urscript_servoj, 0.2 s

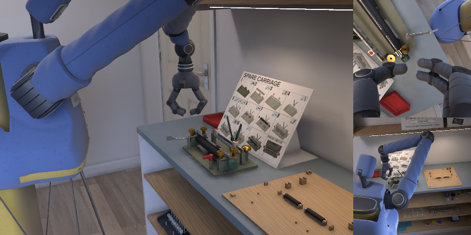R joints 125 20 -109 124 -66 23 38, 575 16 138, 0 1 -100, -91 41 0, 18, tips 0 -21 158, 15 20 160, -15 20 160. Torso joints 587. Base. Camera 323 -1454 597, 13 94 -30, 99 -15 -5
servoj([2.1804, 0.3532, -1.9031, 2.1594, -1.1550, 0.4059, 0.6546])
rq_move(224)
set_thumb([0.000, -0.021, 0.158])
set_index([0.015, 0.020, 0.160])
set_middle([-0.015, 0.020, 0.160])
set_torso([0.587])
set_base([0.000, 0.000, 0.0000])

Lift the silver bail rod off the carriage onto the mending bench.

servoj([2.1965, 0.4273, -1.9640, 2.1649, -1.1617, 0.3942, 0.3665])
set_index([0.015, 0.019, 0.160])
set_middle([-0.015, 0.019, 0.160])
